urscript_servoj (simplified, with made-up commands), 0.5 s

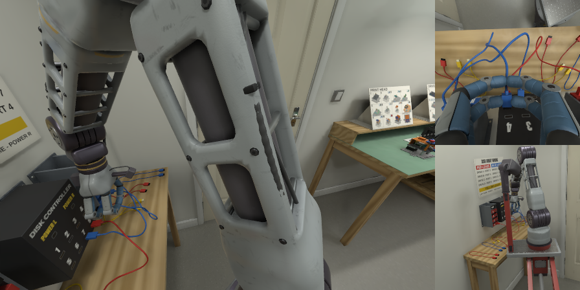R joints -21 16 117 4 47 -135, 702 178 1020, -2 6 -100, -89 45 4, 0, tips 19 -8 131, 18 5 130, -18 12 129, -18 -15 130. Torso joints 419. Base. Camera 277 132 1414, 65 -56 -51, -65 -76 0
servoj([-0.3666, 0.2767, 2.0355, 0.0778, 0.8255, -2.3633])
rq_move(255)
set_thumb([0.019, -0.008, 0.131])
set_index([0.018, 0.005, 0.130])
set_middle([-0.018, 0.012, 0.129])
set_ring([-0.018, -0.015, 0.130])
set_torso([0.419])
set_base([0.000, 0.000, 0.0000])

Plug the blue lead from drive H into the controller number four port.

servoj([-0.3897, 0.3080, 2.0132, 0.0882, 0.8070, -2.3502])
rq_move(254)
set_thumb([0.019, 0.010, 0.117])
set_index([0.018, -0.021, 0.108])
set_middle([-0.018, -0.012, 0.112])
set_ring([-0.018, 0.011, 0.112])
set_base([0.000, 0.000, 0.0001])
